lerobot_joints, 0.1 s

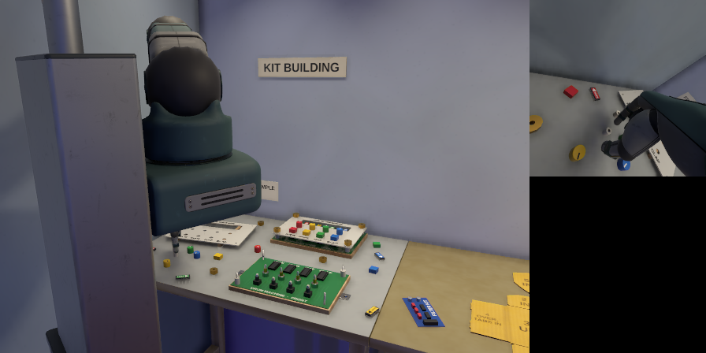R joints -69 70 105 -32 0, 233 485 41, 0 0 -100, 37 93 0, 22, tips 16 21 124, 15 72 126, 6 43 74. Torso joints 834. Base. Camera -223 -601 550, 56 79 -26, 81 -58 -1
{"j1.pos": -68.7, "j2.pos": 69.8, "j3.pos": 104.9, "j4.pos": -31.6, "j5.pos": 0.1, "grip.pos": 23, "thumb_x.pos": 15.6, "thumb_y.pos": 21.3, "thumb_z.pos": 124.4, "index_x.pos": 15.3, "index_y.pos": 72.3, "index_z.pos": 125.6, "middle_x.pos": 6.1, "middle_y.pos": 43.4, "middle_z.pos": 74.1, "t1.pos": 833.5, "forward.pos": 0.0, "left.pos": 0.0, "turn_left.pos": 0.0}

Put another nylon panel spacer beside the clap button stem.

{"j1.pos": -68.7, "j2.pos": 70.3, "j3.pos": 104.2, "j4.pos": -31.4, "j5.pos": 0.1, "grip.pos": 21, "thumb_x.pos": 15.7, "thumb_y.pos": 23.8, "thumb_z.pos": 124.4, "index_x.pos": 15.3, "index_y.pos": 69.2, "index_z.pos": 125.6, "middle_x.pos": 5.9, "middle_y.pos": 43.9, "middle_z.pos": 74.0, "t1.pos": 833.4, "forward.pos": 0.0, "left.pos": 0.0, "turn_left.pos": 0.0}
